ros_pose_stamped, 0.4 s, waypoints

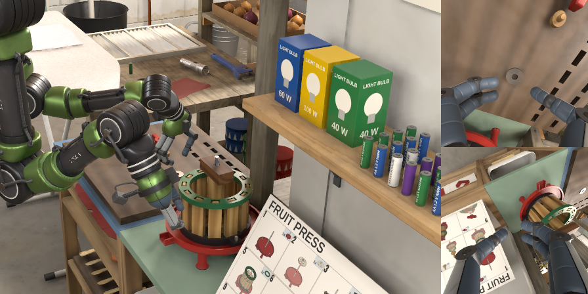R 330 -478 1032, 48 22 -85, 13 94 31, 22, tips 0 -20 145, 12 19 147, -12 19 146. L 536 7 873, 0 0 -100, 93 36 0, 47, tips 0 33 130, 12 -31 131, -12 -31 130. Base. Camera -115 -1528 1773, 41 79 -46, 90 -44 3
right_pose: {position: {x: 0.3297, y: -0.4782, z: 1.0316}, orientation: {x: 0.101, y: 0.957, z: 0.139, w: 0.234}}
right_gripper: {position: 0.0216}
right_thumb: {thumb_x: 0.0000, thumb_y: -0.0199, thumb_z: 0.1449}
right_index: {index_x: 0.0115, index_y: 0.0188, index_z: 0.1467}
right_middle: {middle_x: -0.0115, middle_y: 0.0189, middle_z: 0.1464}
left_pose: {position: {x: 0.5358, y: 0.0070, z: 0.8728}, orientation: {x: -0.565, y: -0.825, z: -0.001, w: 0.002}}
left_gripper: {position: 0.0469}
left_thumb: {thumb_x: 0.0000, thumb_y: 0.0327, thumb_z: 0.1300}
left_index: {index_x: 0.0115, index_y: -0.0313, index_z: 0.1307}
left_middle: {middle_x: -0.0115, middle_y: -0.0312, middle_z: 0.1305}
base: {forward: 0.0000, left: 0.0000, turn_left: 0.000}

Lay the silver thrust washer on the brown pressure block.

right_pose: {position: {x: 0.3297, y: -0.4781, z: 1.0316}, orientation: {x: 0.101, y: 0.957, z: 0.139, w: 0.234}}
right_gripper: {position: 0.0215}
right_thumb: {thumb_x: 0.0000, thumb_y: -0.0200, thumb_z: 0.1449}
right_index: {index_x: 0.0115, index_y: 0.0184, index_z: 0.1466}
right_middle: {middle_x: -0.0115, middle_y: 0.0185, middle_z: 0.1463}
left_pose: {position: {x: 0.5369, y: 0.0053, z: 0.8217}, orientation: {x: -0.563, y: -0.826, z: -0.002, w: 0.000}}
left_gripper: {position: 0.0464}
left_thumb: {thumb_x: 0.0000, thumb_y: 0.0328, thumb_z: 0.1299}
left_index: {index_x: 0.0115, index_y: -0.0315, index_z: 0.1306}
left_middle: {middle_x: -0.0115, middle_y: -0.0312, middle_z: 0.1307}
base: {forward: -0.0001, left: -0.0001, turn_left: 0.000}
